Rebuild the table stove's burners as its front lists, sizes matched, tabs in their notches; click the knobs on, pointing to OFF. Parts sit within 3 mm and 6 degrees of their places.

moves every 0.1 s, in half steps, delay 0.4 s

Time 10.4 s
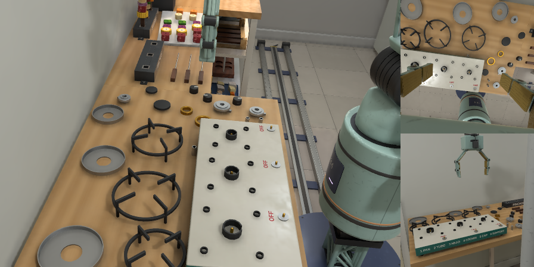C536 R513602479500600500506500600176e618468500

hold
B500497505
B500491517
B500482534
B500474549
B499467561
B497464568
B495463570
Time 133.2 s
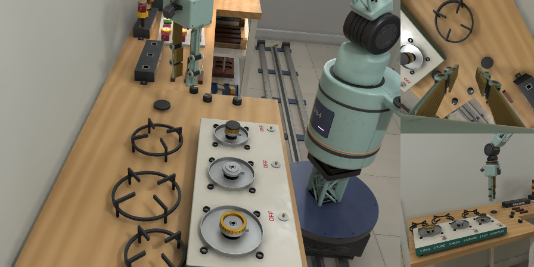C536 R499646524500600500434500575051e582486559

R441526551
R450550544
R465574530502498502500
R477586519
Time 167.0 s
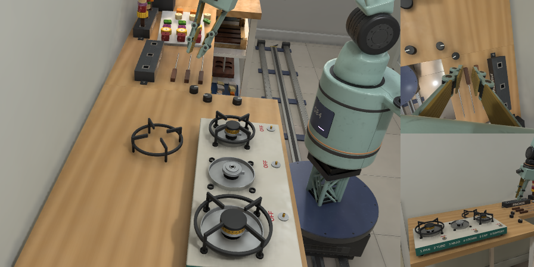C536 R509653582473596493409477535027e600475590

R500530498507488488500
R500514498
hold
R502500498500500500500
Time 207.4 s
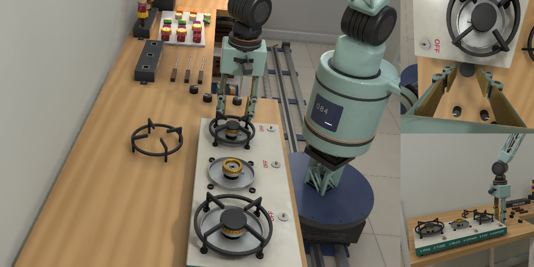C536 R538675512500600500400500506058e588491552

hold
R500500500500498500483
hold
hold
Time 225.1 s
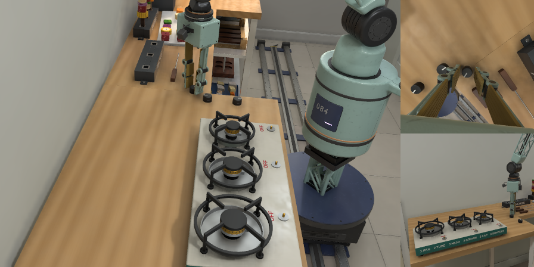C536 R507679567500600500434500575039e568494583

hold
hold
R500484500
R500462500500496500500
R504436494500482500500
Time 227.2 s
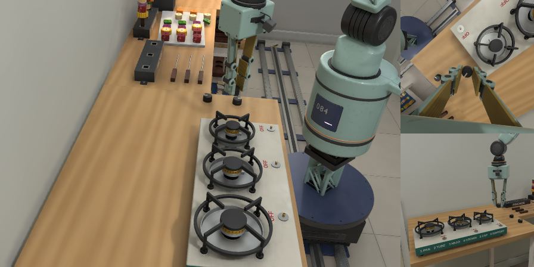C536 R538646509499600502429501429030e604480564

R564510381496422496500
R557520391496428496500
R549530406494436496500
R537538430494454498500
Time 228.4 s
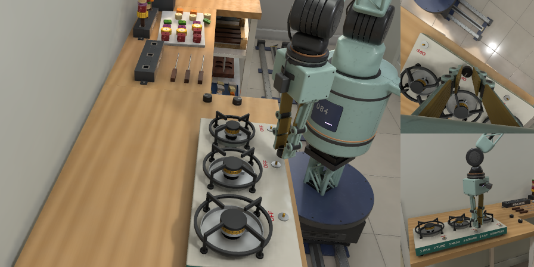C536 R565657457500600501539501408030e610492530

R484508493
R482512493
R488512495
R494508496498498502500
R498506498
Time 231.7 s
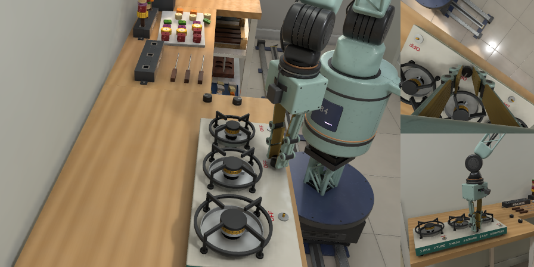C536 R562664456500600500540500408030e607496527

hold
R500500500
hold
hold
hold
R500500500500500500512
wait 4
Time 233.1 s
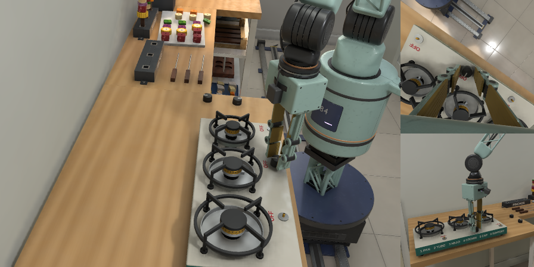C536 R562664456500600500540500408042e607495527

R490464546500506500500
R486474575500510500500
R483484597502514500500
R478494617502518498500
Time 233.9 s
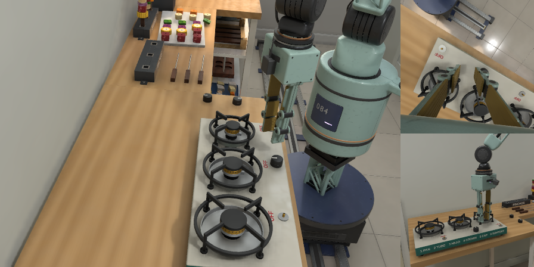C536 R558654474500600499532499405042e609487540

R476500629506520500500
R476502631506520500500
R476504629506522500500
R476514629506522500500
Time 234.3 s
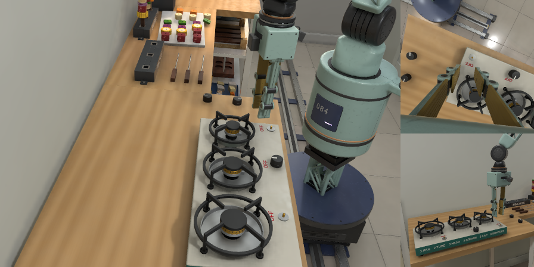C536 R554653501500600498517498401042e609481556

R478524623506520502500
R481540607506518502500
R486550585506516500500
R487558555508512500500
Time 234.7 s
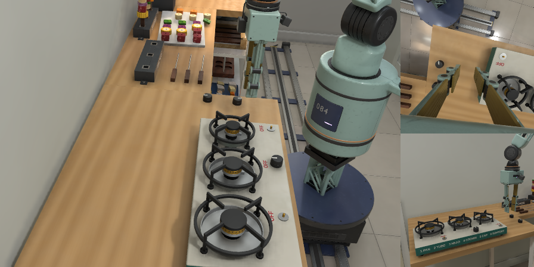C536 R549654529501600497501497400042e608477571

R494556532508508502500
R497544512506504502500
R498530506
R498514500
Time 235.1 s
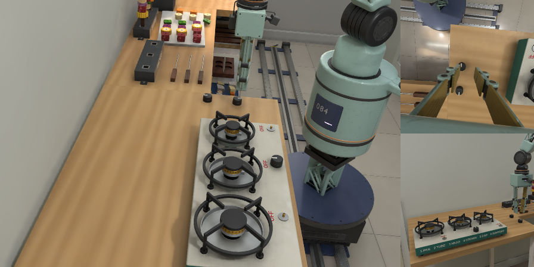C536 R545663550501600497489497401042e602477579

hold
R500500500
hold
R500502500
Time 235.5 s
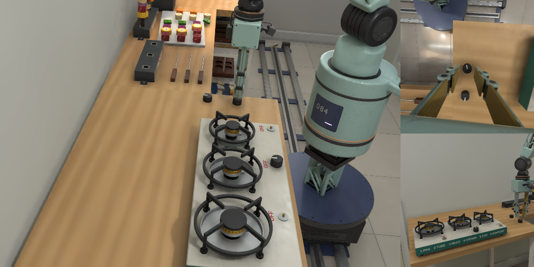C536 R544671552501600500486500401042e593481576

R500512500
R500524500
R498532500
R498530500
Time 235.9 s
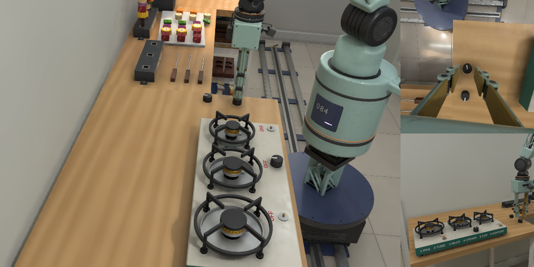C536 R544671552500600500486500401042e593482576

R500520500
R502512500
hold
R500502500
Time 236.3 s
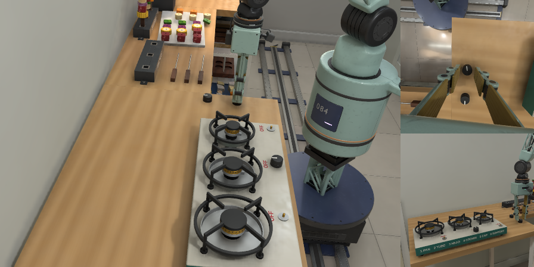C536 R544676552500600500486500401042e589484574

hold
R500500500500500500479
hold
hold
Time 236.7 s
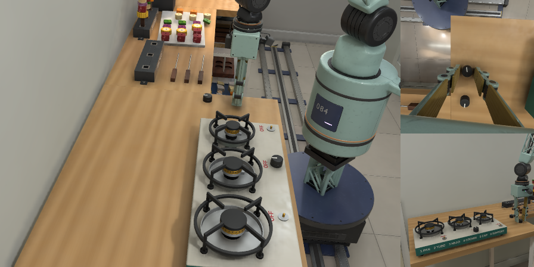C536 R544679552500600500486500401042e586486572

hold
hold
hold
hold
hold
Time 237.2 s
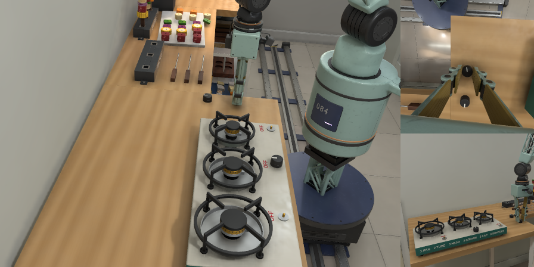C536 R544679552500600500486500401030e586486572

R500484500500504500500
R500466498500510500500
R502450496500534500500
R502446490500562500500
R503446484500574500500
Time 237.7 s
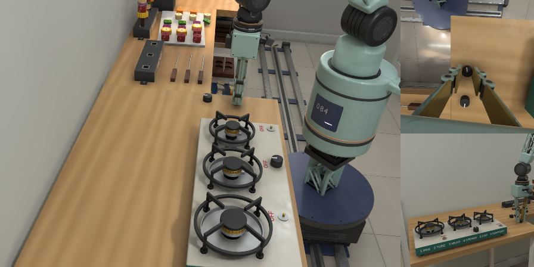C536 R544678552500600500486500401030e586486572

R505452478500576500500
R507460472500574498500
R510464466500574498500
R510470460498572498500
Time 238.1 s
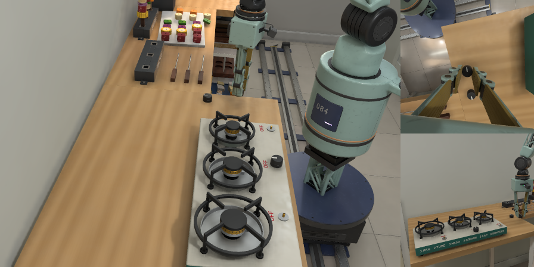C536 R545668551499600500455500411030e595481576

R512476459498572500500
R512480455498574500500
R512484453498574500500
R514488453498572498500
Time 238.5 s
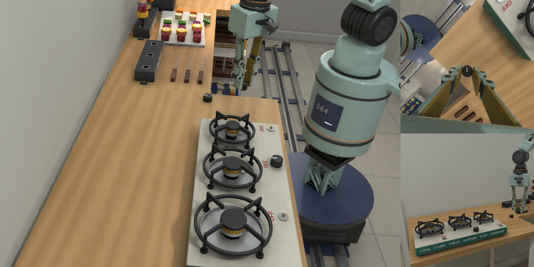C536 R546659545500600501415500448030e604477577

R514492451498572498500
R512496451498572500500
R514498451498572500500
R514498451496574500500
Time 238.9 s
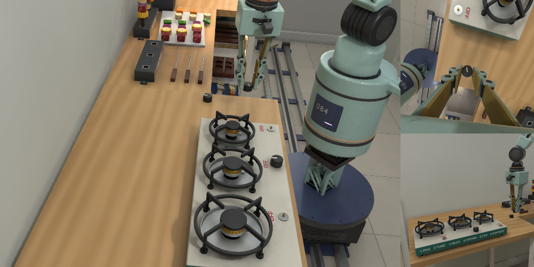C536 R549655535499600501400499499030e608476574

R512500451496574500500
R512502451496572500500
R514502451498572500500
R516502453498572500500
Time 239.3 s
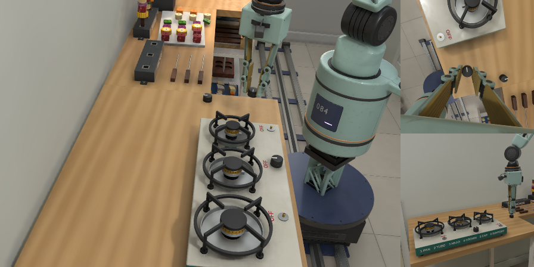C536 R552654525499600502414499551030e610477569

R514502451498572498500
R514504451496574498500
R514506451496574500500
R514508451498572500500
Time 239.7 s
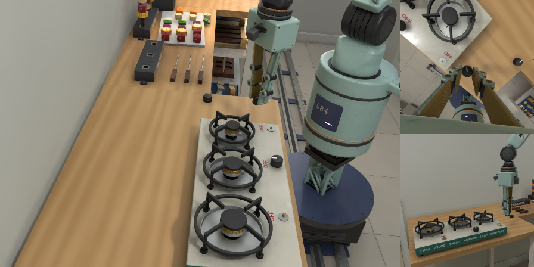C536 R555654514499600501453499588030e610478564

R512510455498562500500
R508512466498538500500
R505510480496516500500
R502506492
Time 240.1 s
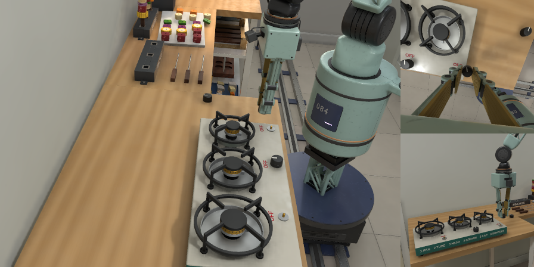C536 R558655503499600501505499600030e610480558

hold
hold
R510504496
R520508493
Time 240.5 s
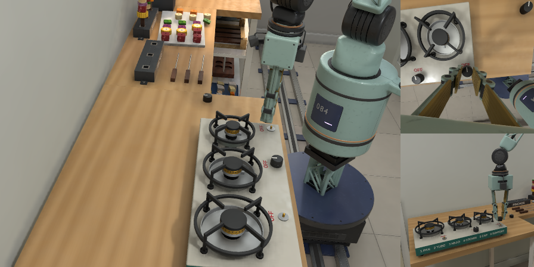C536 R560657497500600500530500596030e610482553

R520510493
R514510497
R508510498
R504508500
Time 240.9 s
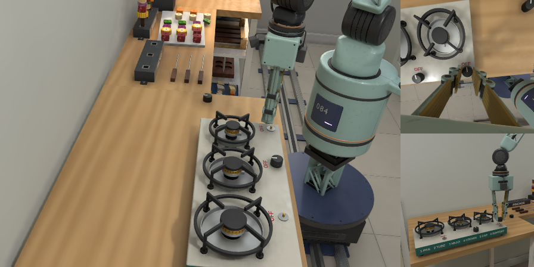C536 R561658497500600500530500596030e610482553

R500508500
R500510500
R500514498
R500514500
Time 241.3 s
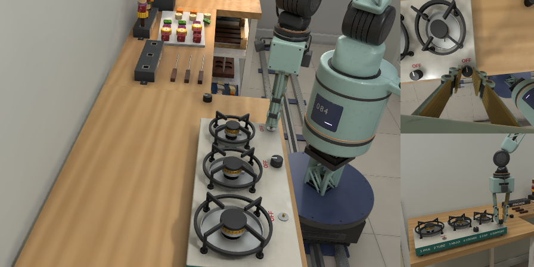C536 R564660496500600500529500596030e611482551

R500510500
hold
hold
hold
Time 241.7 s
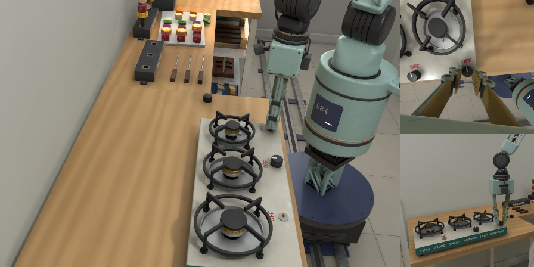C536 R564663496500600500530500596030e609483550

R500508500
R500512498
R500520498
R500526500
R500528500
hold
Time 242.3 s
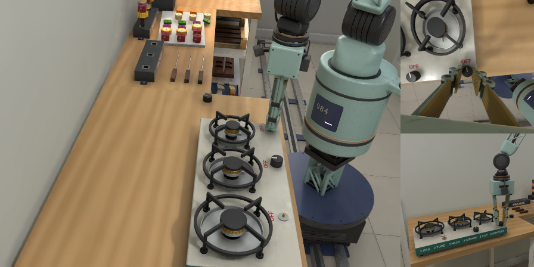C536 R564663496500600500529500596030e609483549

hold
R500534500
R500538500
hold
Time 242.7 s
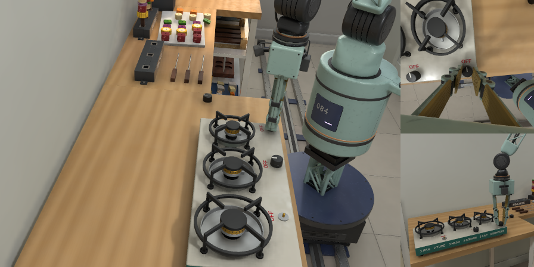C536 R564663496500600499529501596030e609483549

R500538498
hold
hold
R500526498
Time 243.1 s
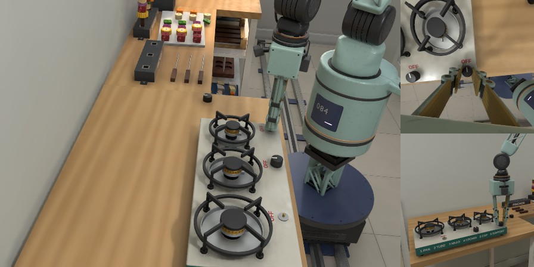C536 R564664496500600500529500596030e609484549

R500516498
R500506498
R500498498
hold
R500496498
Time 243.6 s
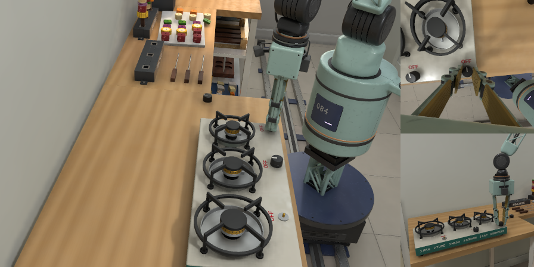C536 R564664496500600500529500596029e609484549

hold
hold
R500500500
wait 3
R500500500500500500512
hold
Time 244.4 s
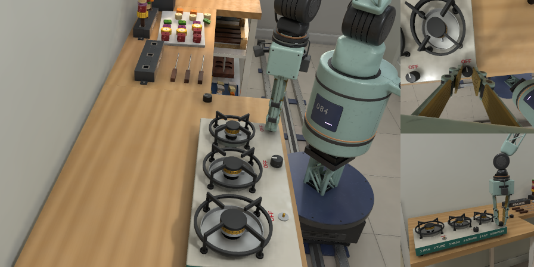C536 R564664496500600500529500596029e609483549

hold
hold
hold
hold
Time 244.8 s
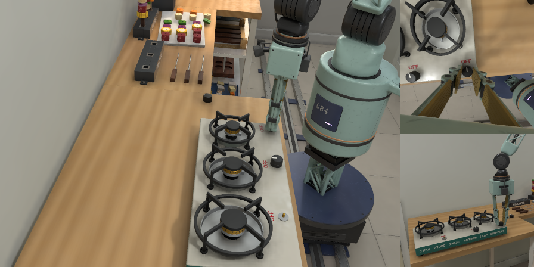C536 R564664496500600500529500596029e609483549

R500482500
R498464502
R487458517500496500500
R470468539500492500500
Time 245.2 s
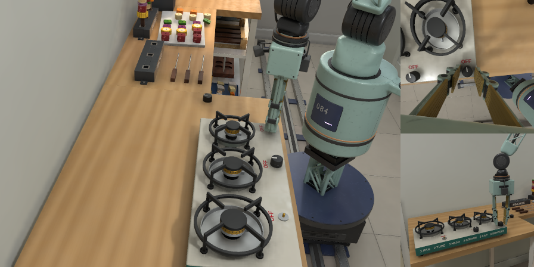C536 R564664496500600500529500596042e609483549

R449480564500488500500
R436488585502482500500
R425496599502478500500
R421498604502476500500
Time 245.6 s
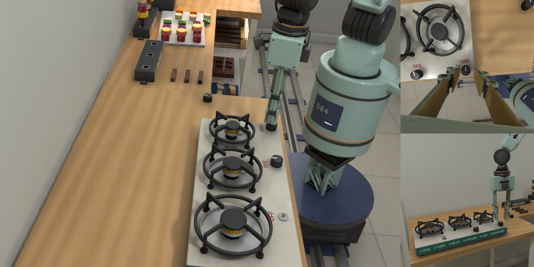C536 R562657498500600500527500596042e611481554

R417500608504474502500
R417504606504474502500
R419510606504474502500
R419522604506476504500
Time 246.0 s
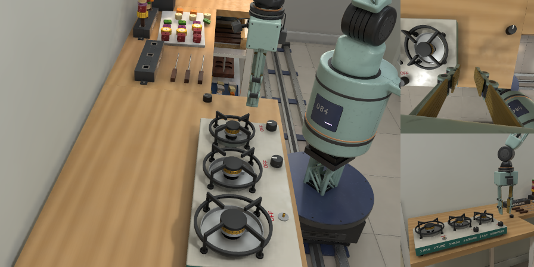C536 R548654516501600498514501599042e607479564

R430538593506478504500
R442548575506480504500
R461556552506484504500
R479556529504488504500
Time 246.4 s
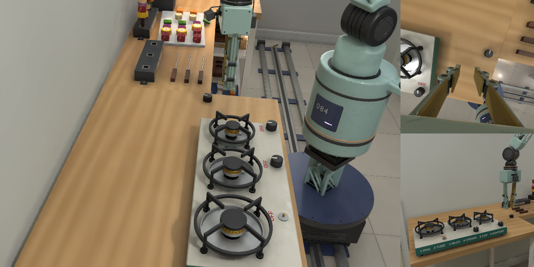C536 R531655539502600498495503600042e598480574

R491546514504492504500
R496532506
hold
R500504500
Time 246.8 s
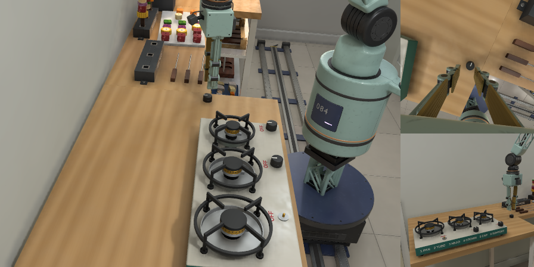C536 R520666553502600498481502598042e585485579

hold
hold
R500514500
R500526500
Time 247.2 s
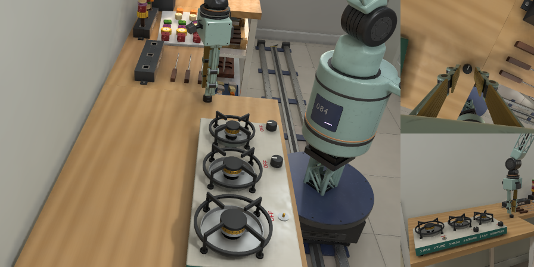C536 R519671554500600500479501598042e579488577

R500532500
R502528500
R500522500
R500514500500498500500
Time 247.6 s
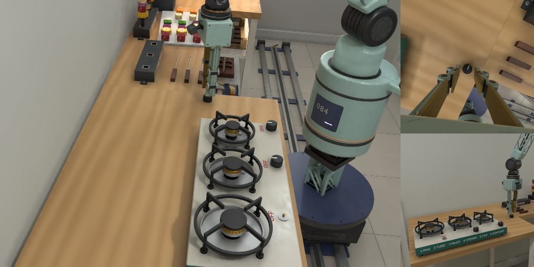C536 R519673554500600500479500598042e579488577

hold
R500502500500500500500
R500500500500500500480
hold
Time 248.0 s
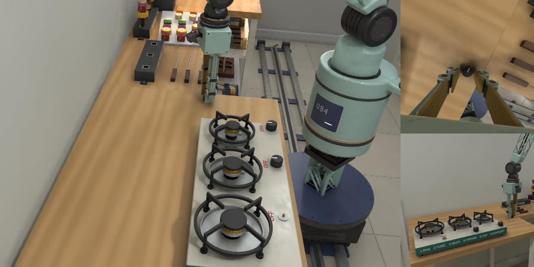C536 R519678554500600500479500598042e575491575

hold
hold
hold
hold
hold
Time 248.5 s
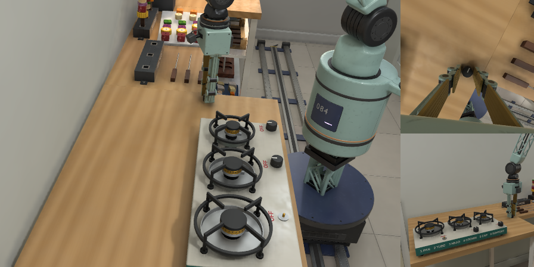C536 R519679554500600500478500598032e574492575

hold
R500484500
R500464498
R502438494
R503420486
R510404468
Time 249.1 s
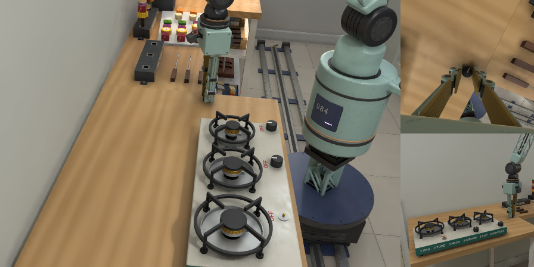C536 R519679554500600500478500598030e574492575

R515400445
R520414415
R525436393
R528462379
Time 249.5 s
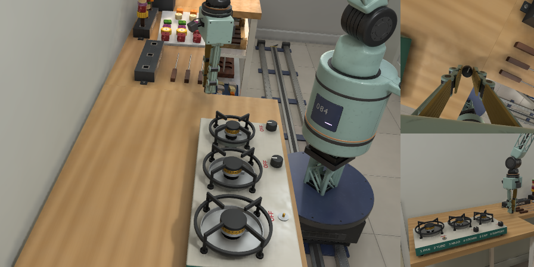C536 R519667553499600500478500598030e583486578

R532482373
R532496369
R532502367
R532502367
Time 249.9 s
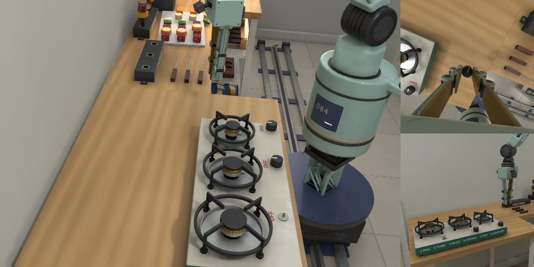C536 R524649537499600501478499598030e597480575

R534504369
R534502369
R532504369496498498500
R532502367
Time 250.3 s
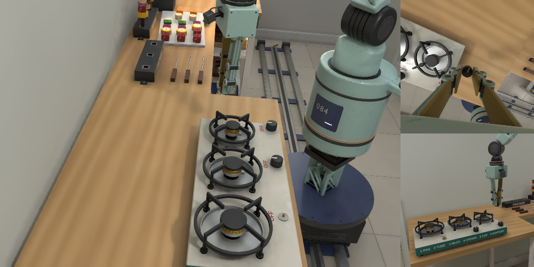C536 R530646510499600502478498598030e600482562

R532504367
R534502369494498500500
R532504369
R532504369
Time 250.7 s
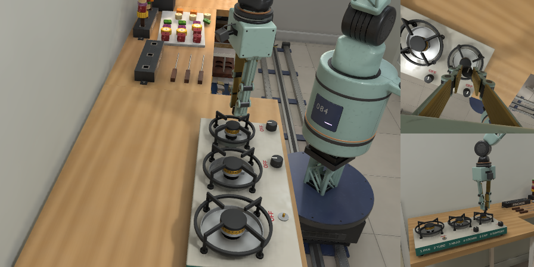C536 R537646482499600502478498598030e601487547

R532506367
R532508367
R532512371
R528522383
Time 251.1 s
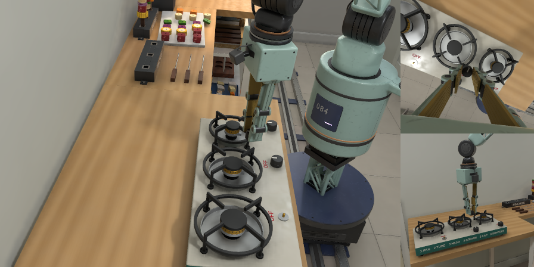C536 R544646455500600502477498597030e602494532

R525530401
R518540425
R512544449
R505540472
